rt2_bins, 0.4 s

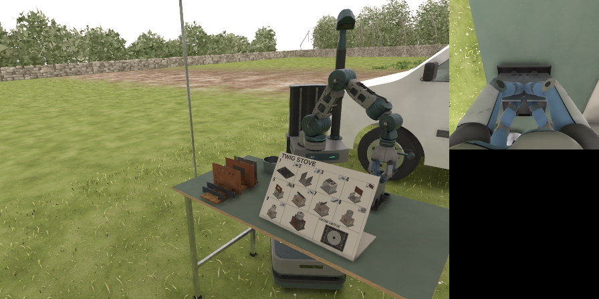R 487 233 905, -2 -3 -100, 11 -99 2, 9, tips 0 -14 156, 14 0 156, 0 14 157, -14 0 157. Base. Camera 1747 -310 1479, -94 -12 -32, -11 99 -5

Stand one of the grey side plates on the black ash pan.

0 128 126 157 128 128 127 211 128 121 128 134 128 129 128 134 129 122 128 129 128 128 128
